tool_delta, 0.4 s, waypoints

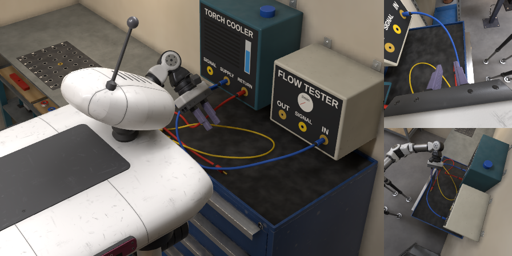R 42 1026 1445, 57 68 -47, -65 2 -76, 28. Base. Camera 2143, -1 58 81, 100 2 0

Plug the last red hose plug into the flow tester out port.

R409506595490500507500 B500500500
